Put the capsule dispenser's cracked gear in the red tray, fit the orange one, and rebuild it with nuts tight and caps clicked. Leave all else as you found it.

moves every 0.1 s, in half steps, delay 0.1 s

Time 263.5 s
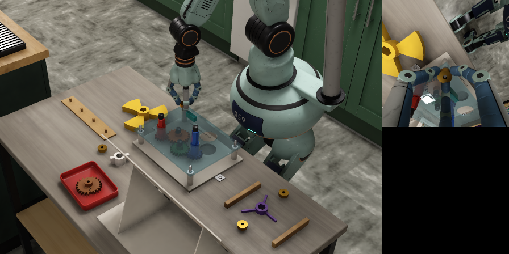C539 R498761605500600500585500448021t500481645i517508645m485510645e544627626

R500498500502618500500t500514493
R500498500500618500500i481491489
R500498500500618500500
R500498500502618500500
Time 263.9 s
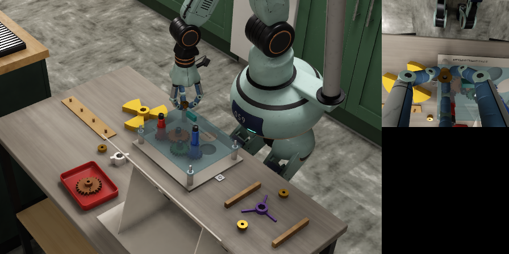C539 R498761605500600500513500401021t500481645i516508645m485510645e544627626

R500500500502616500500
R500498502502616500500
R500498502500616500500i481492489m516487489
R500500502500618500500
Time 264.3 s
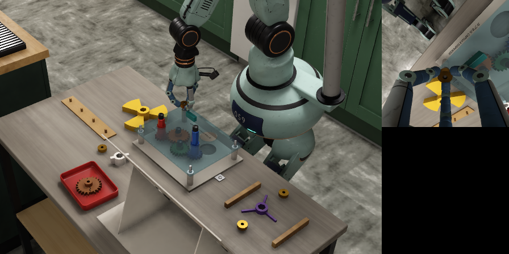C539 R498761605500600500431500428021t500481645i516508645m485510645e544627626

R502498502502616500500
R502498500502618500500
R502498500500616500500
R502498502500616500500
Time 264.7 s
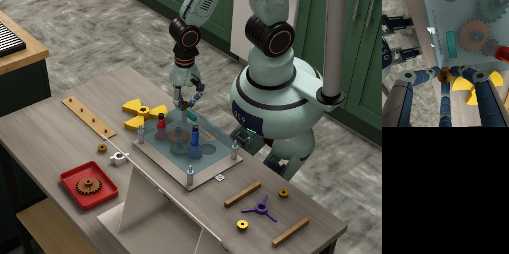C539 R498761605500600500400500508021t500481645i516509645m484509645e544627626

R502498502500618500500
R502498500502618500500
R502498500502618500500
R502498500500618500500
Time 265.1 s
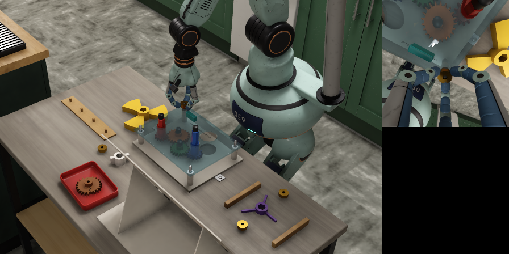C539 R498761605500600500444500583021t500481645i516509645m484509645e544627626

R502498500500618500500i481492490m517486489
R502498500500616500500
R502498498502618500500
R502498498502618500500
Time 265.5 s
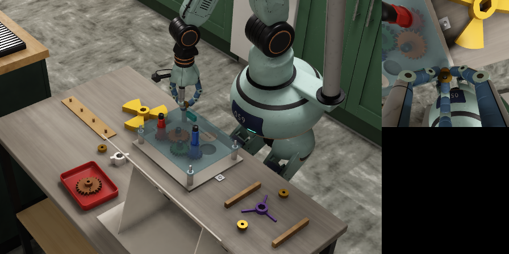C539 R498761605500600500540500592021t500481645i516509645m484509645e544627626

R502498498500608500500
R502498498500566500500
R500498498500524500500
hold
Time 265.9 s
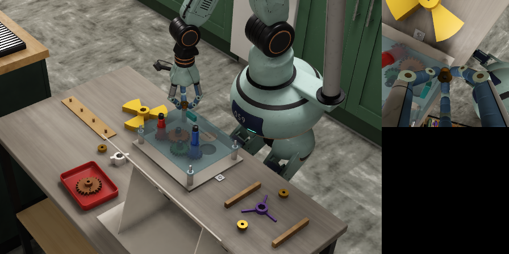C539 R498761605500600500580500560021t500481645i516509645m484509645e544627626

hold
Rt500507497i490496495m509493495
Rt500501500i499500500m501500500
Rt500498500i502501500m498501500
Rt500497500i502501500m498501500
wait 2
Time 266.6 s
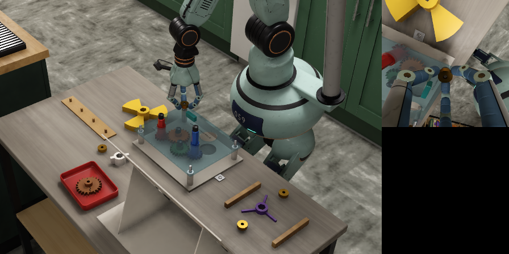C539 R498761605500600500580500560026t500479646i518511646m482511646e544627626

R500498500500472500500t500501500
R500492500500426500500t500501500
R500490500500394500500m499500500
R502494500498386500500t500499500i501501500m498501500
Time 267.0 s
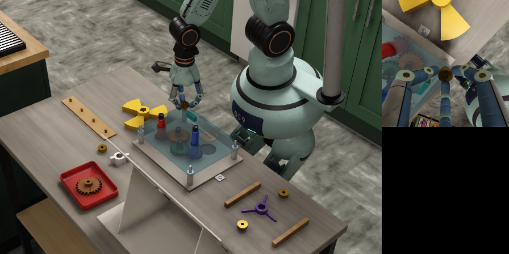C539 R498760605500600500562500579027t500478646i519511646m482511646e545627626

R500500500498382500500
R500500500500382500500
R500500500500382500500t500499500i501500500
R500500500498384500500t500498501i502501501m499501501
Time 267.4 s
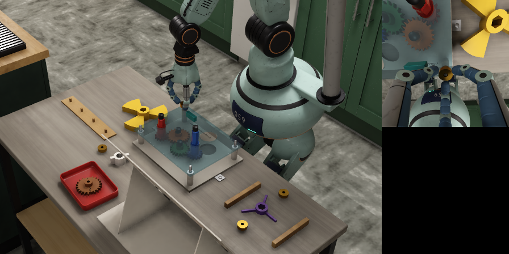C539 R498759605500600500478500598029t500478646i519512646m480511646e545627627

R500500502498384500500
R500500500500382500500m499501501
R500500500500384500500t500499500
R500500500500384498500
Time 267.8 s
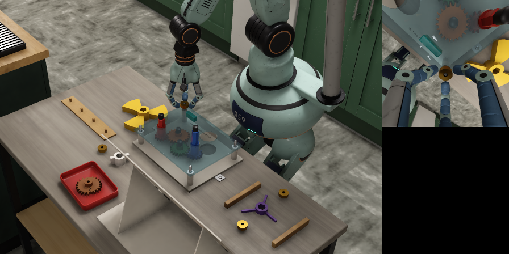C539 R498759605500600500410500544033t500476646i521512646m479512646e545627627

R500500500500382498500
R500500500498384500500
R500500500498382500500
R500500500500384500500
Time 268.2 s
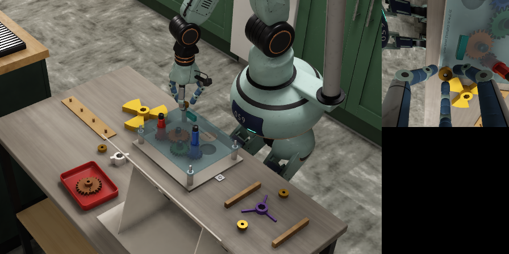C539 R498759605500600500409500457033t500475646i521512646m479513647e545627627

R500500500500384500500
R500500500498382500500
R500500500498384500500
R500500500500382500500
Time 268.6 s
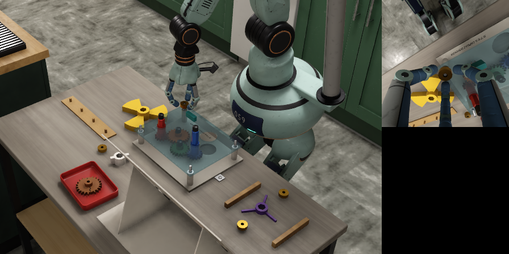C539 R498759605500600500476500403033t500475646i521512646m479513647e545627627

R500500500500382500500
R500500500500382500500
R500500500500382500500
R500500500498384500500
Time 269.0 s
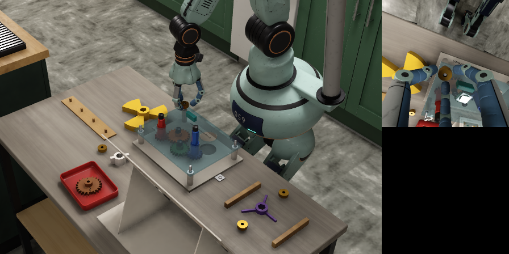C539 R498759605500600500561500420033t500475646i521512646m479513647e545627627

R500504500498384500500t500511500i491495500m509495500
R500508500500382500500t500504499i495497498m505497498
R500508500500410500500t500503500i497498500m503498500
R500506500500458500500t500503499i497498499m503498499
